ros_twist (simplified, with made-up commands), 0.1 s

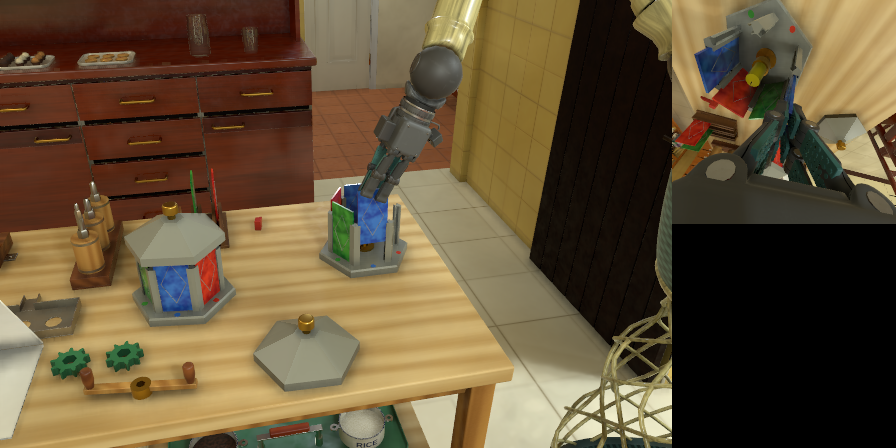R 641 -185 176, 42 9 -90, -24 97 -1, 3. Camera 682 757 641, 3 -87 -50, -100 -3 0

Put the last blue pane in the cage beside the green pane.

twist: {linear: {x: 0.003, y: -0.002, z: -0.104}, angular: {x: 0.00, y: 0.00, z: 0.00}}
gripper: {position: 0.000}
